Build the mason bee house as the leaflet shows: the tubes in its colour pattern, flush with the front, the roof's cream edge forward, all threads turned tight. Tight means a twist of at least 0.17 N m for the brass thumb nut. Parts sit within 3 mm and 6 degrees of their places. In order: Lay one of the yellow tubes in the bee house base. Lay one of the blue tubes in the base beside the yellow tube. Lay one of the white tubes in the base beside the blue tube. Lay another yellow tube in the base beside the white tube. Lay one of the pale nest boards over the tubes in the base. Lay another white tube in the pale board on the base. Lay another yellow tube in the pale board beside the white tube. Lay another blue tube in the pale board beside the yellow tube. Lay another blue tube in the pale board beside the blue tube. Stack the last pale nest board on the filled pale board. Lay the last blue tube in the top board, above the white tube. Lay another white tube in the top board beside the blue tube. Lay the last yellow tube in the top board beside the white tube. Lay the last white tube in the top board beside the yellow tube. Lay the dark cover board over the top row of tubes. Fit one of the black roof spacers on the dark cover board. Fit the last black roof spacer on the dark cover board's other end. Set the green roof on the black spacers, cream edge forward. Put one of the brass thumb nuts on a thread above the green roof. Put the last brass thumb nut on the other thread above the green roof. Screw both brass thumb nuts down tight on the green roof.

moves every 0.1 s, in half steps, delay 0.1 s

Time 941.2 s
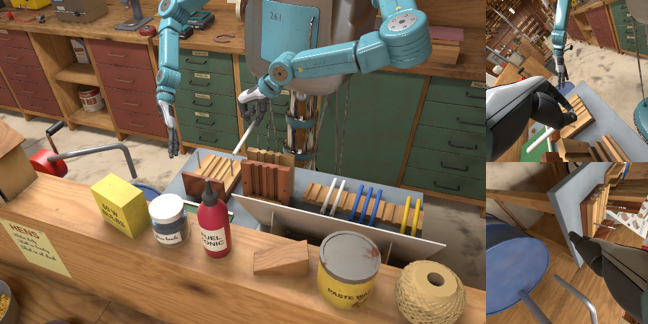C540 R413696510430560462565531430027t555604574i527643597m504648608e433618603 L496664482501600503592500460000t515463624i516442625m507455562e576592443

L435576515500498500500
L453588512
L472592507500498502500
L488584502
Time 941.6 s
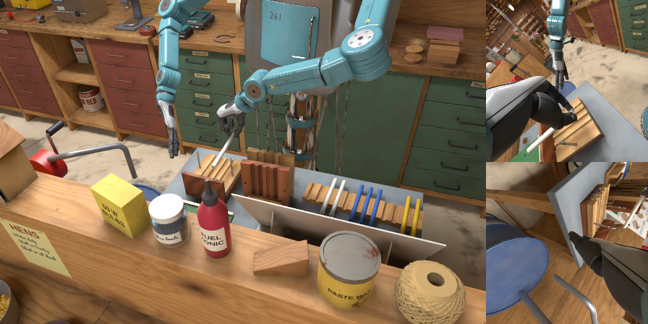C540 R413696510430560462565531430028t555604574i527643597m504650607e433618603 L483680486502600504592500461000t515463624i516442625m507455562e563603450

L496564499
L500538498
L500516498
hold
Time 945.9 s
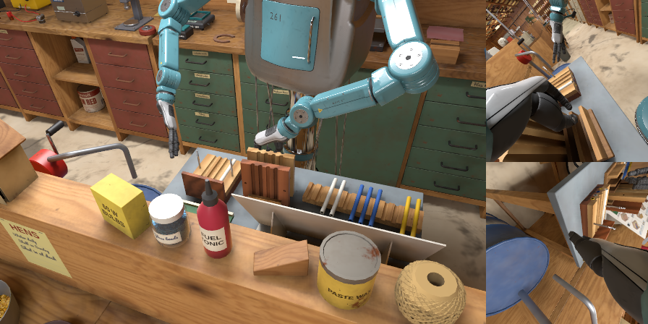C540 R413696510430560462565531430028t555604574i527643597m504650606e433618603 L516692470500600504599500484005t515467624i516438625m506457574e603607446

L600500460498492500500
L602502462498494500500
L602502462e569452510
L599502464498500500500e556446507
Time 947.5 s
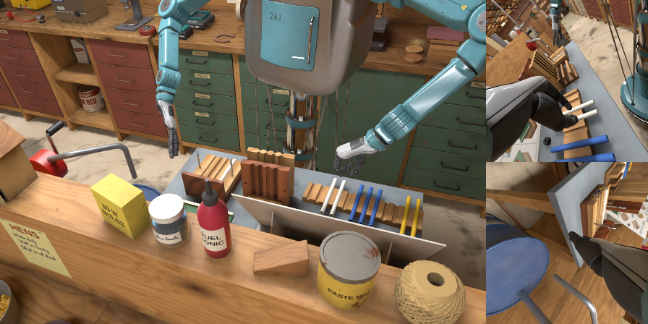C540 R413696510430560462565531430028t555604574i527643597m504650607e433618603 L570692451500600501599500485005t515467624i516438625m506457574e641591459

L603500467498518502500
L601500466500520502500
L601500468500522500500
L600504470498524500500
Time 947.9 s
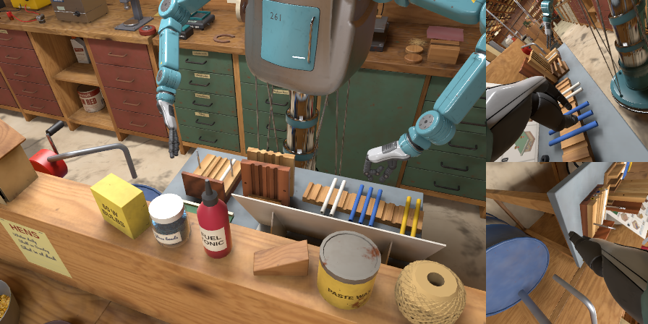C540 R413696510430560462565531430028t555604574i527643597m504650606e433618603 L592692444499600501596501472005t515467624i516438625m506457574e646588464

L591518475500524500500
L574528480500520500500
L542536489500512498500
L517534497
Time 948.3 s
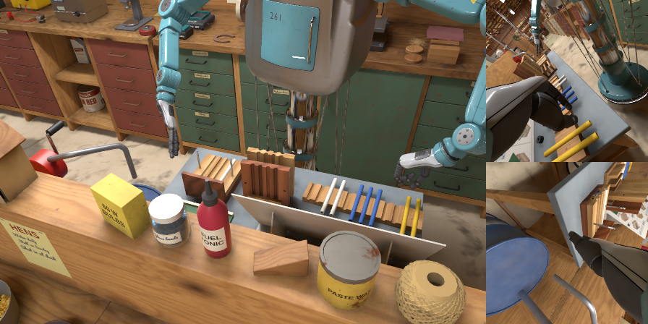C540 R413696510430560462565531430028t555604574i527643597m504650606e433618603 L610696439499600500591501458005t515467624i516438625m506457574e645592463

L502520500
L500506500498502500500
hold
L500500500500500500500
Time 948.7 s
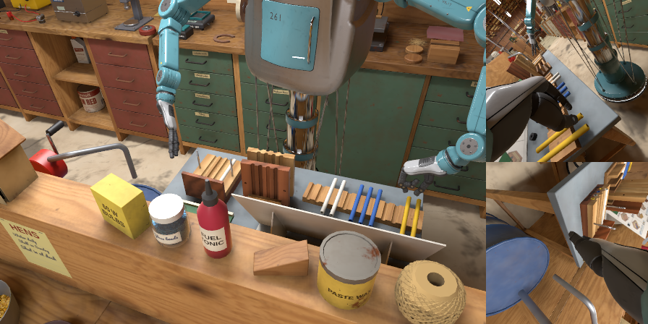C540 R413696510430560462565531430028t555604574i527643597m504650606e433618603 L610700439499600500590500456005t515467624i516438625m506457574e644594462

hold
hold
hold
L502510502
L502520502
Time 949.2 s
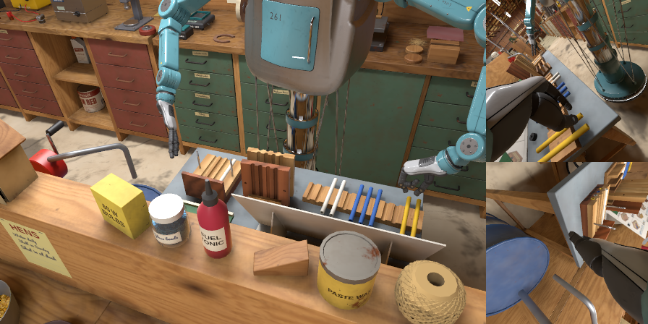C540 R413696510430560462565531430028t555604574i527643597m504650606e433618603 L610700439499600500590501456005t515467624i516438625m506457574e643594462

L502526502500498500500
L502526502
L500522502
L500518502t500498500i500503500
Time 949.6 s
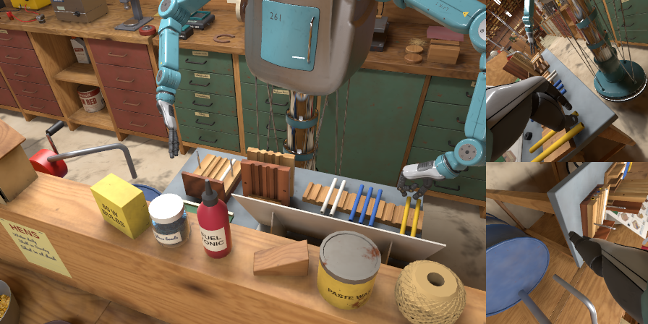C540 R413696510430560462565531430028t555604574i527643597m504650606e433618603 L611705439499600500590501457005t515467624i516438625m506457574e641598461

L500510498t500496500i500505500
L500504498500502500500t500496500i500505500
Lt500496500i500506500
Lt500497499i500504499
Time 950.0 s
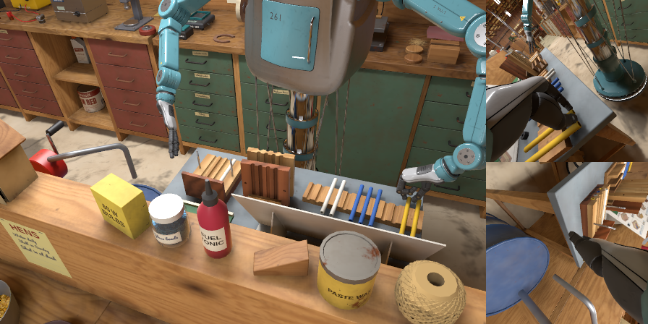C540 R413696510430560462565531430028t555604574i527643597m504650606e433618603 L611707439499600500590501456001t515465625i516441626m506457574e640600461

L500500500t501493498i502508497m500500498
Lt501489496i502511495m500500497
Lt501488496
L500494500t501487496i501511496m500500497
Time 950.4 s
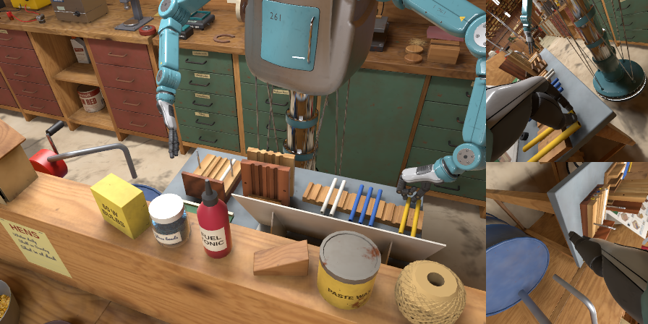C540 R413696510430560462565531430028t555604574i527643597m504650606e433618603 L611707439499600500590501456000t515464624i516443625m506456572e640600461

L500478500m500500497e516484511
L498456502i502512496m500500497
L496428501
L488406502m500500497
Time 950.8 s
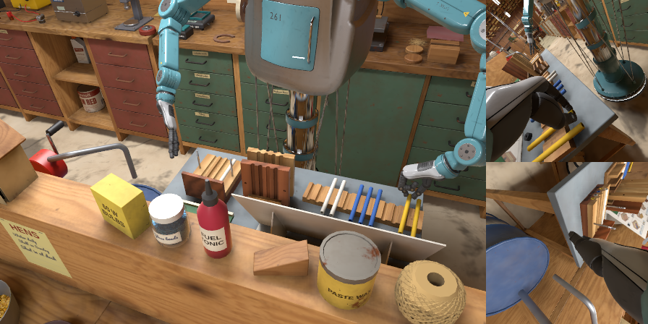C540 R413696510430560462565531430028t555604574i527643597m504650606e433618603 L611701440500600500590500456000t515464624i516443625m506456569e645592463

L473398504
L456402507
L438414510m500500497
L421430513
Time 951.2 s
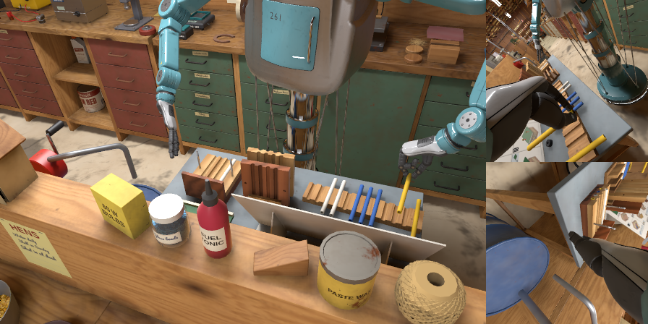C540 R413696510430560462565531430028t555604574i527643597m504650606e433618603 L603679441500600500590500456000t515464624i516443625m506456567e651580468

L406448515502498500500
L398462517m500499498
L393476518
L391486518502498500500
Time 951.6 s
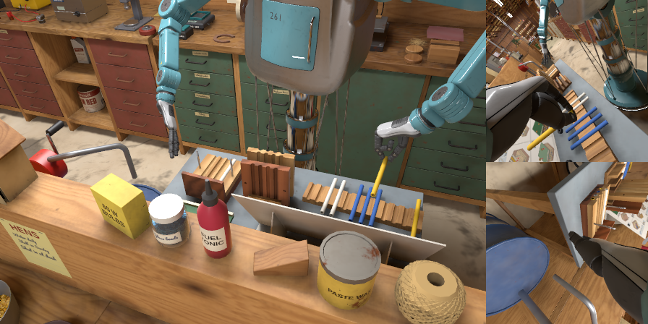C540 R413696510430560462565531430028t555604574i527643597m504650606e433618603 L583669444500600500590500457000t515464624i516443625m506455564e649582465

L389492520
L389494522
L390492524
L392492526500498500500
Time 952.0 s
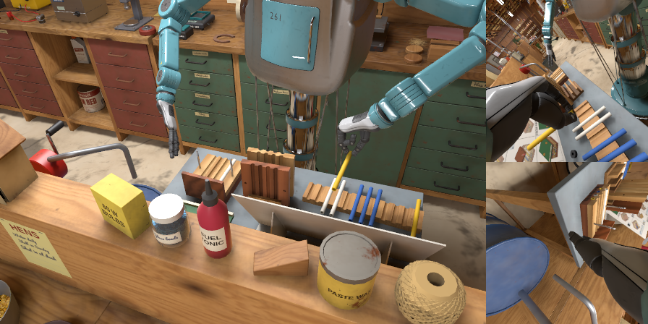C540 R413696510430560462565531430028t555604574i527643597m504650606e433618603 L559667449500600501590500457000t515464624i516443625m506455563e639592458

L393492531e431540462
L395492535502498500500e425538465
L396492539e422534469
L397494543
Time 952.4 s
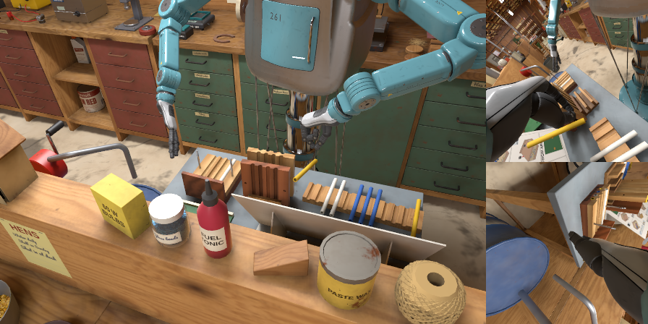C540 R413696510430560462565531430028t555604574i527643597m504650606e433618603 L536666455501600502591500459000t515459623i517448624m506455563e623601450

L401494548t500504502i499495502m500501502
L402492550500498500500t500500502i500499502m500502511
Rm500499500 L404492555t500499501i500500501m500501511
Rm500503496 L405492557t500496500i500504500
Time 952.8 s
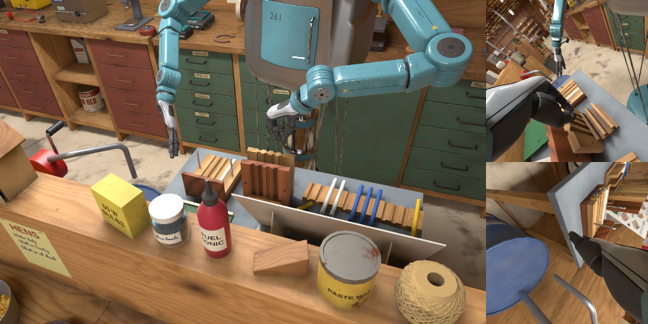C540 R413696510430560462565531430028t555604574i527643597m504650606e433618603 L515664466501600502591500459000t515461625i516446626m506457569e603608447

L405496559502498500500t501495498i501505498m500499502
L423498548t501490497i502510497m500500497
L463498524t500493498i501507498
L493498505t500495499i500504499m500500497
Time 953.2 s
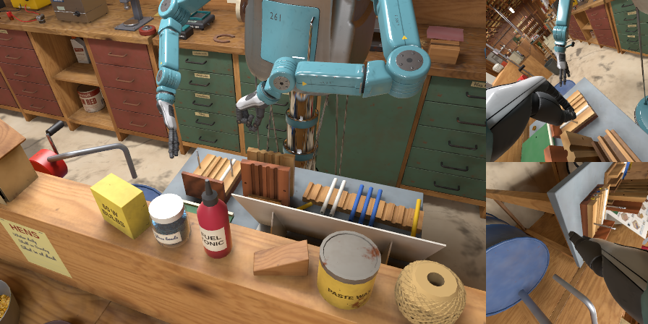C540 R413696510430560462565531430028t555604574i527643597m504650607e433618603 L497663477502600503592500460000t515458624i517448626m506456572e587612448

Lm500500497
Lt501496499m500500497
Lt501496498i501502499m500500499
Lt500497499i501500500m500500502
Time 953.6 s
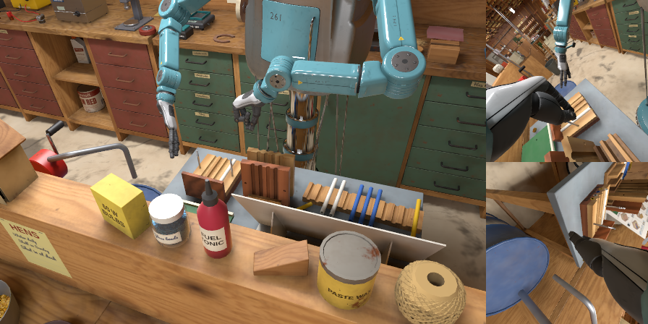C540 R413696510430560462565531430028t555604574i527643597m504650606e433618603 L497663477501600503592500460000t515460625i517449625m506456569e588612448

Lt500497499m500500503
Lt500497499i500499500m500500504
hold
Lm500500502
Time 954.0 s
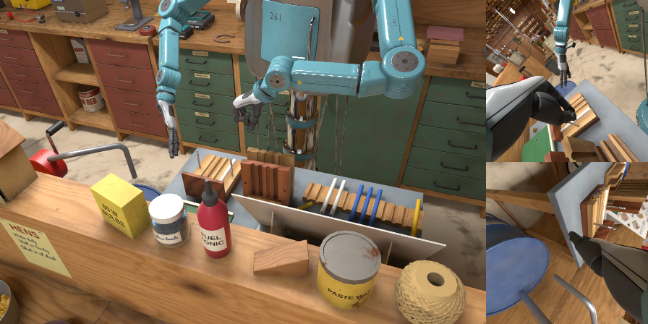C540 R413696510430560462565531430028t555604574i527643597m504650606e433618603 L497663477501600503592500460000t515461625i518449625m506456572e588612448

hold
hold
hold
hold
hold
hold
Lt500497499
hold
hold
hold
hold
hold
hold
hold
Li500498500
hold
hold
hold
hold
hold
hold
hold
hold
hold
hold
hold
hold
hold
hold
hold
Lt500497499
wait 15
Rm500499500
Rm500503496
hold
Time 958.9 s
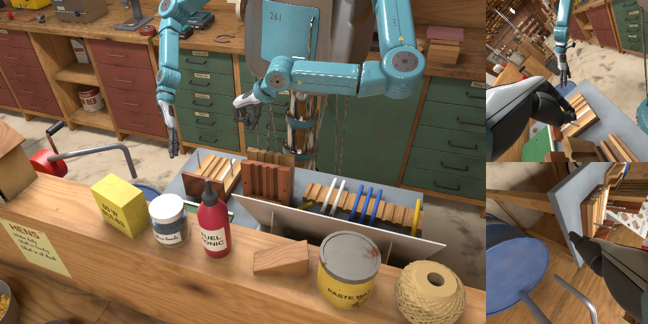C540 R413696510430560462565531430027t555604574i527643597m504648608e433618603 L497663477501600503592500460000t515461625i518450625m506456573e588612448

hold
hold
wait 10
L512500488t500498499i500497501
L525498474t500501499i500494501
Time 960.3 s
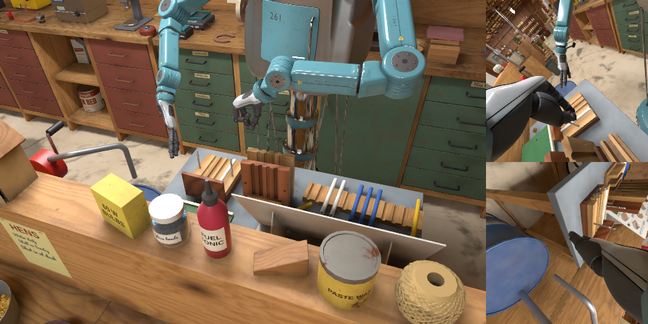C540 R413696510430560462565531430028t555604574i527643597m504650606e433618603 L497663477501600503592500460000t515461625i518450625m506456573e589612447

L544496455t500507499i499489501m500500501
L559496439500502500500t500510500i499487501
L572498433495508503500t500508500i498488500
L576500432493516507500t500504500i499494498
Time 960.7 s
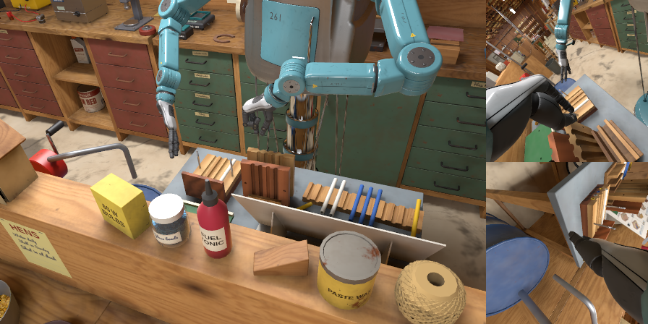C540 R413696510430560462565531430028t555604574i527643597m504650606e433618603 L508662466501600502591500459005t515468624i517440627m506456574e602608446

L575504442490524510500i499498499
L569506451486528512500t500499500
L560508459486530512500
L552508466486530512500
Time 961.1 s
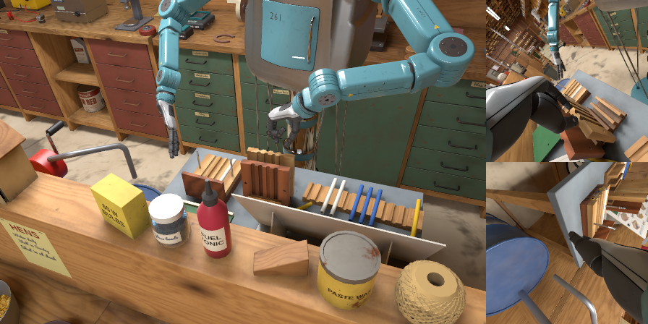C540 R413696510430560462565531430028t555604574i527643597m504650606e433618603 L523663454492600494582503443008t515470624i516437626m506456574e616604448

L550508470485530514500
L547510472485530514500
L545514473484532513500t500499501
L543520475484532513500
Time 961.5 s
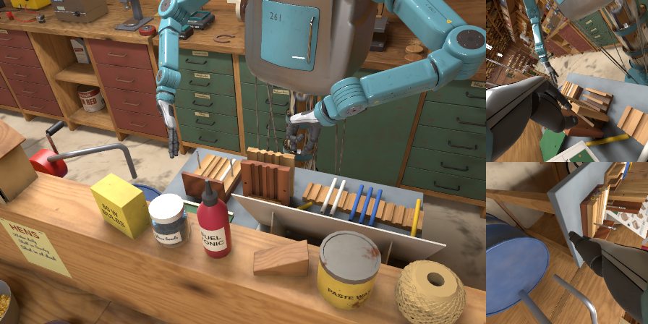C540 R413696510430560462565531430028t555604574i527643597m504650606e433618603 L533665447480597487567504426008t515469624i516437626m506456574e624603451

L541534472485530514500t500499500
L535548473486530512500
L522564477488524510500e491518503
L505578483491518507500
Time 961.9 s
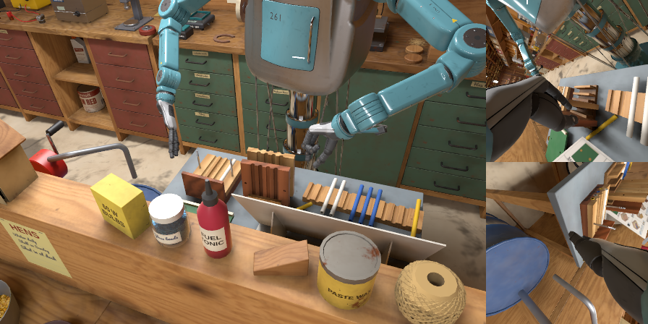C540 R413696510430560462565531430028t555604574i527643597m504650606e433618603 L541673441467593483549501413007t515468624i516437626m506456574e626605453

L490582488495510505500
L483582495
L478580498498500500500
L478576500
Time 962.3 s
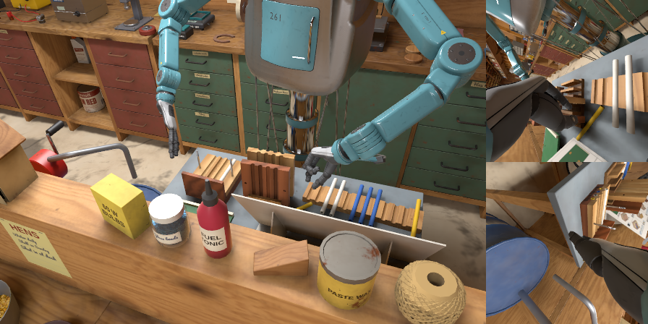C540 R413696510430560462565531430028t555604574i527643597m504650606e433618603 L538691439463591483543501410007t515468624i516437626m506456574e617615454

L482560499
L488542500
L494522499
hold
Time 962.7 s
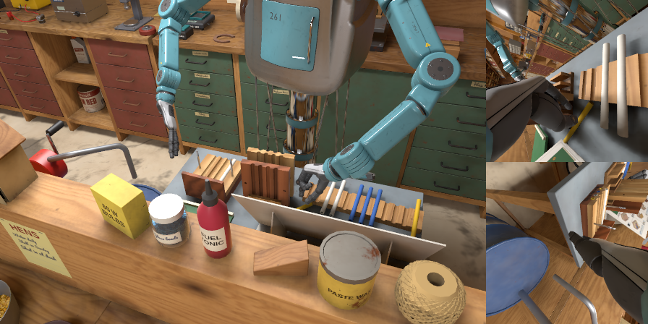C540 R413696510430560462565531430028t555604574i527643597m504650606e433618603 L535702439463591482543500410007t515468624i516437626m506456574e611621456

hold
hold
hold
L498510500500498500500
L496522501
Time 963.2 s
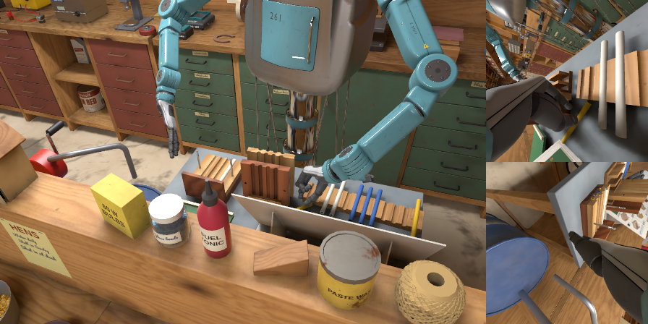C540 R413696510430560462565531430028t555604574i527643597m504650606e433618603 L535703439463591482544500410007t515468624i516437626m506456574e611621456

L495528503500498500500
L498526502
L498524500
L498520500t501498500i500503500
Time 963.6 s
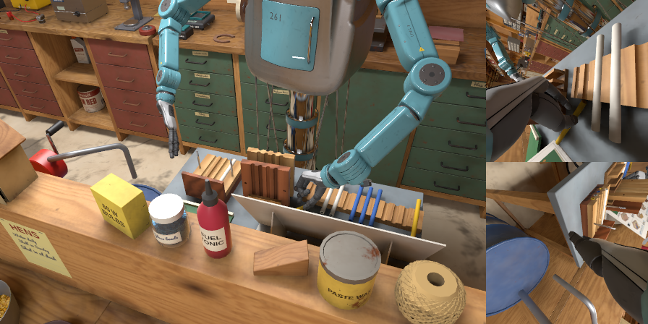C540 R413696510430560462565531430028t555604574i527643597m504650606e433618603 L534708439463591482545500411007t515468624i516437626m506456574e608625458

L500512500t500496500i500505500
Li500506500
Lt500496500i501506500
Lt500496500i501507499
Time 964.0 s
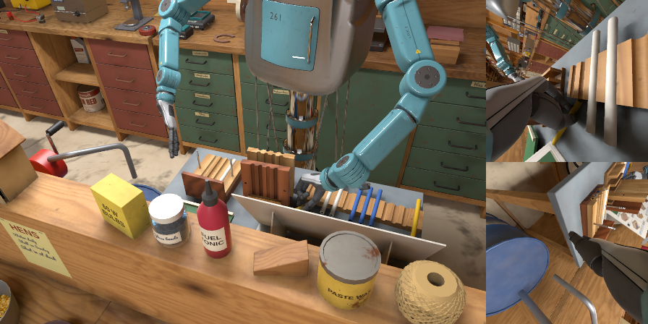C540 R413696510430560462565531430028t555604574i527643597m504650606e433618603 L534710439463591482545500411002t515465624i515440627m506456574e607625458

Lt500498500i501506499
Lt500497499i501508498
L502500498t501492497i502512496m500500497
L503486496t502489496i503515495e506486491
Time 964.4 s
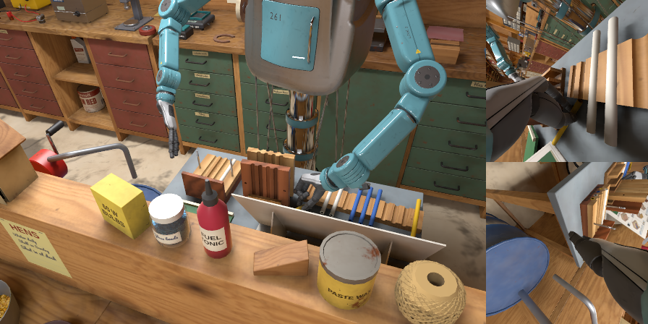C540 R413696510430560462565531430028t555604574i527643597m504650606e433618603 L534710439463591482545500411000t515464625i516442627m506456574e607625458

L503470496t501490497i502511496m500500497e515476486
Rm500499500 L505452497500502500500t501494498i501507498m500500497
Rm500503496 L512440498t500495498i500505498m500500497
L523422498t501495498m500500497
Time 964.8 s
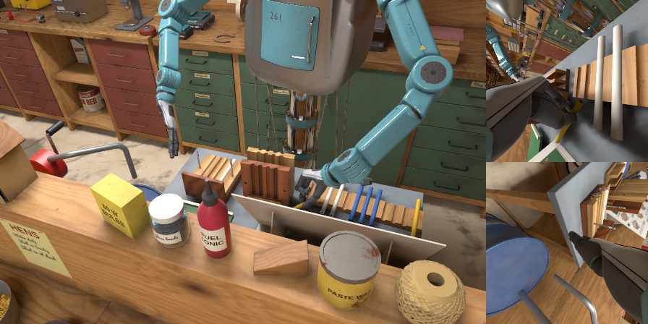C540 R413696510430560462565531430027t555604574i527643597m504648608e433618603 L535703439464591482544499410000t515464624i516444626m506456570e612619455

L531406497m500500497
L533396495t501494498i501506498m500500497
L531394499t501493498i501507498
L521394510t501491497i502509497m500500497
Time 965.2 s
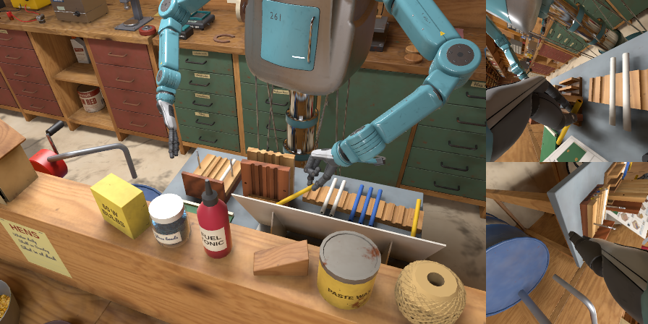C540 R413696510430560462565531430028t555604574i527643597m504650607e433618603 L541682438464591481544499410000t515464624i516444626m506456567e625607454

L505396521500498500500t501490497i502510497e539444498
L476414536502492500500t501489497i502511496m500499498e515458492
L445438549502484498500t501488497i501512496m500499498e493486491
L420468555502476498500t501490497i501510496e472512487
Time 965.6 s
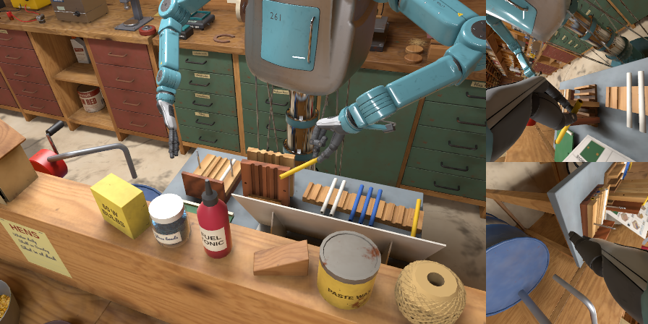C540 R413696510430560462565531430028t555604574i527643597m504650606e433618603 L540662444465591480548499412000t515463624i517444626m506456564e629599453

L407490559502470500500t501494498i501506498e452522482
L403498561502466500500t500499499i500503499m500500501e438530481
L403498561502466500500t500498499i501504499
L403500561502466500500t499500502i500501501m500501511
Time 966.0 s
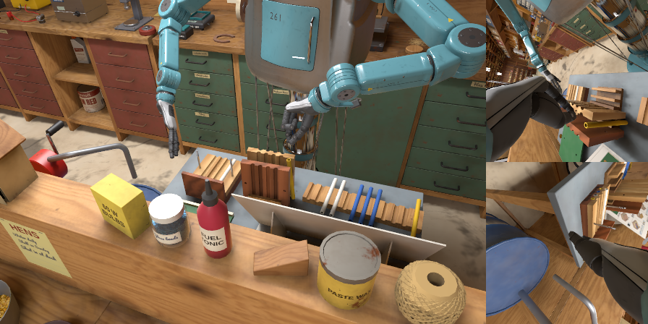C540 R413696510430560462565531430028t555604574i527643597m504650606e433618603 L520659456471592473566499425000t516460623i517448624m507455563e616605449

L401502560502466500500
L401504558502466500500t500498501
L403512559502466500500i500502499
L409530556502470500500t501493498i501507498m499500500
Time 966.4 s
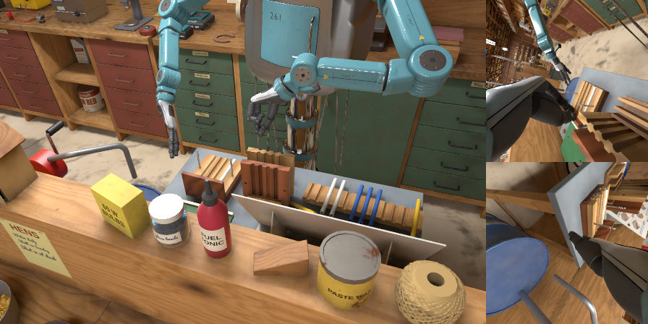C540 R413696510430560462565531430028t555604574i527643597m504650606e433618603 L499660469478592468582500443000t515461625i517448626m507456574e594617451

L443528535500482500500t501489496i502511496m500500497
L482514513t501495498i501505498
Lm500500497
Lm500500497
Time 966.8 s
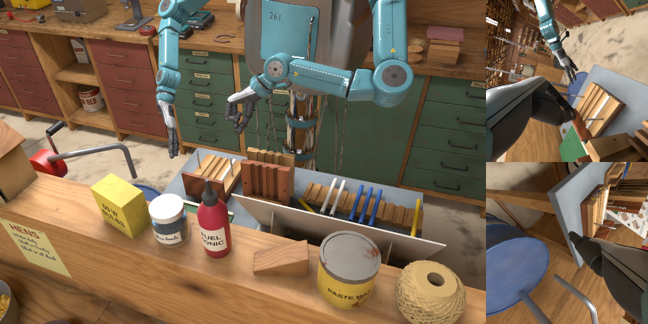C540 R413696510430560462565531430028t555604574i527643597m504650606e433618603 L489664475482592466588500453000t515460624i517449625m506456571e586623455

Li501504499m500500497
Lt500496499
L509500493t500498499i500503499m500501500
L523498482t500503500i499497500m500500503
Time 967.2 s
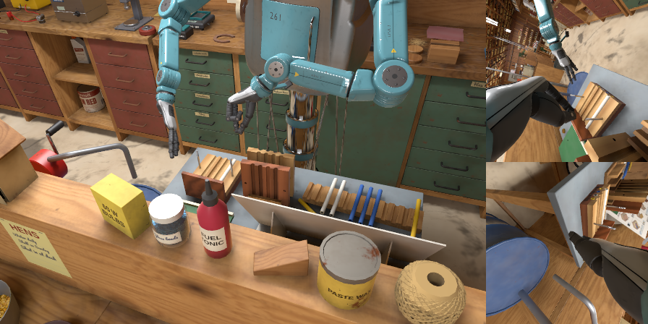C540 R413696510430560462565531430028t555604574i527643597m504650606e433618603 L490664475482592466588500453000t515460624i517449626m506456568e587623454

L542496467t500507500i498490501m500500505
L563496450t500508500i499489500m500500505
L577496440502496500500t500506500i499492500
L584496435504492501500
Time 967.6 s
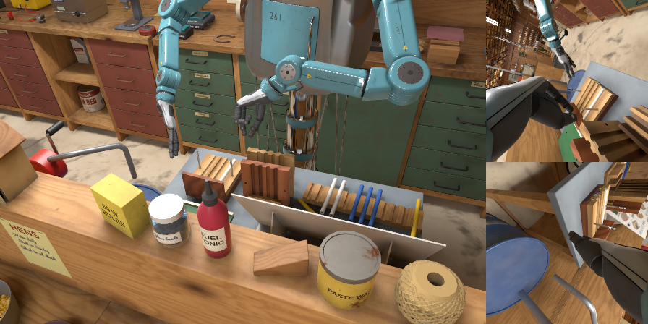C540 R413696510430560462565531430028t555604574i527643597m504650606e433618603 L500663466482592466588500453003t515466624i516440626m506456573e601618451

L579496438506484499500
L572498445510474500500
L561500453512468500500
L549502464514466498500
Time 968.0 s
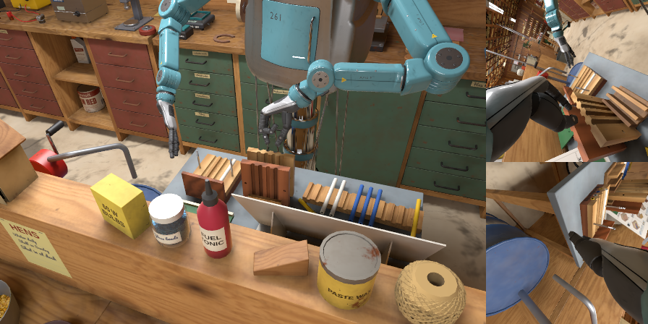C540 R413696510430560462565531430028t555604574i527643597m504650606e433618603 L517662454486594470594503467006t515468624i515438626m506456574e618611452

L540502470514466498500
L535500473514466500500
L533500475514464500500
L532502477514464500500
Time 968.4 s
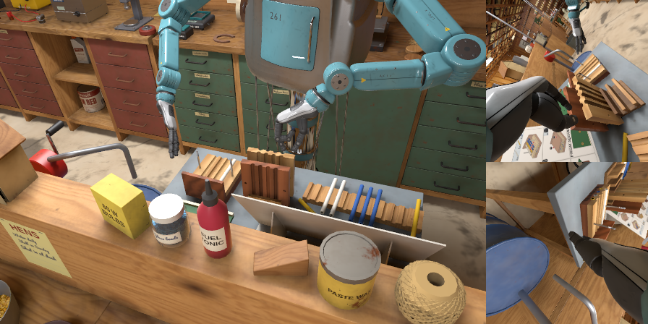C540 R413696510430560462565531430028t555604574i527643597m504650606e433618603 L526663448493597477600505492006t515468624i515438626m506456574e625609455

L532502477512466500500
L532502477512466500500
L533506475514466500500
L533510475514464500500
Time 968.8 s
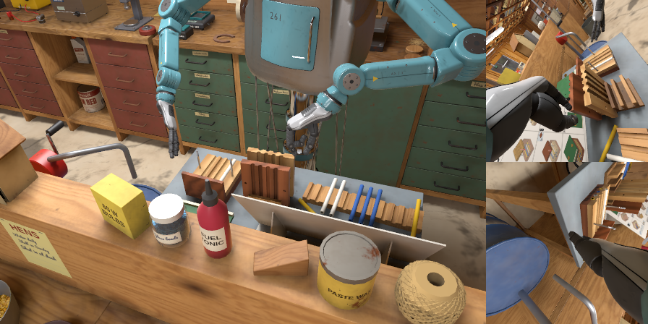C540 R413696510430560462565531430028t555604574i527643597m504650606e433618603 L533663443498599486598505519006t515468624i515438626m506456574e630607457

L531522475514464498500
L531536475514466498500
L524554478512472500500
L515572482508478501500
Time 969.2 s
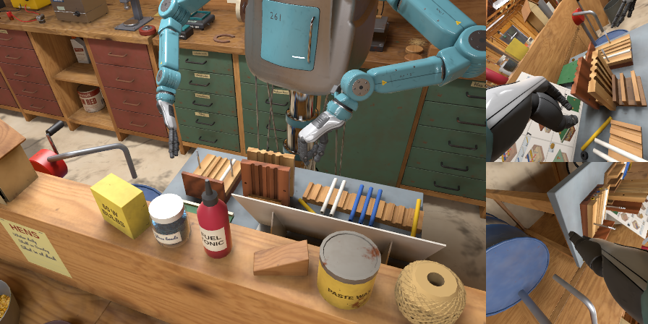C540 R413696510430560462565531430028t555604574i527643597m504650606e433618603 L540669438500600497590501543006t515468624i515438626m506456574e633608459

L504584489504486501500e484534509
L497588495
L494588497
L494588499
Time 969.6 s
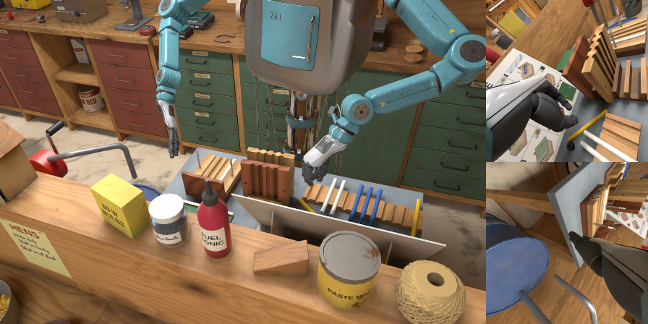C540 R413696510430560462565531430028t555604574i527643597m504650606e433618603 L540687436500600500586500551006t515468624i515438626m506456574e628616461

L492572499
L494552499
L498530498
L500514500
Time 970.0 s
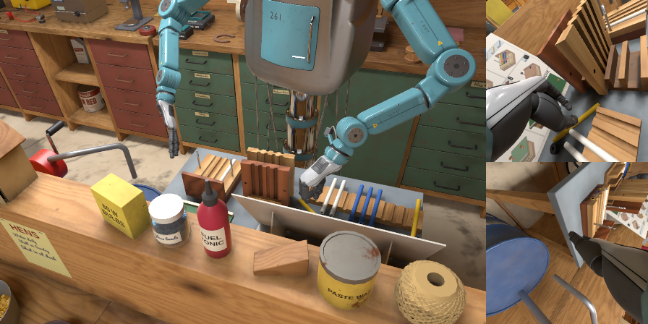C540 R413696510430560462565531430028t555604574i527643597m504650606e433618603 L539701436500600500586500551006t515468624i515438626m506456574e624622463

hold
hold
hold
L500514500t500501500i500498500
